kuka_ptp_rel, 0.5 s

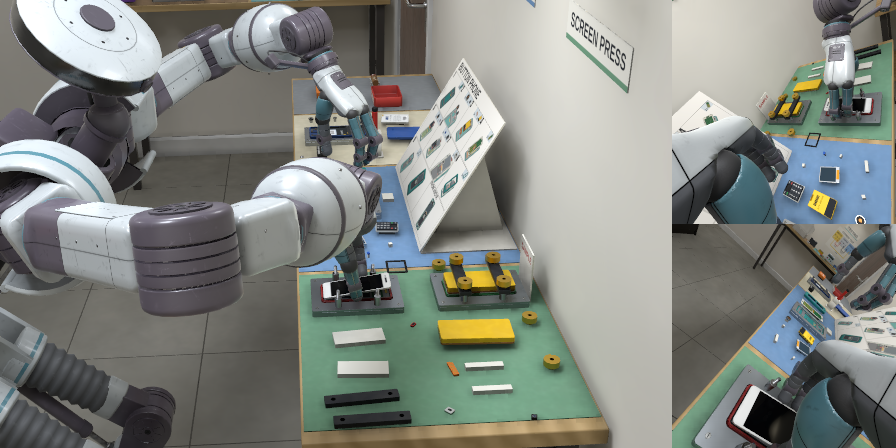R joints -28 130 64 125 111 -40 -32, 590 -51 38, 15 -1 -99, -6 100 -2, 50, tips 21 21 153, 30 92 155, 6 92 155. L joints 126 76 -67 131 96 -71 16, 571 241 162, 0 0 -100, -75 66 0, 69, tips 21 -13 153, 30 -103 155, 6 -103 154. Torso joints 278. Camera 593 -1417 838, -2 89 -45, 100 1 -2

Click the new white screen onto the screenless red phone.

R: PTP_REL {A1 0.12, A2 -0.13, A3 -0.17, A4 0.38, A5 -0.26, A6 0.13, A7 0.30}
R: GRIP(35.3)
L: GRIP(69.6)
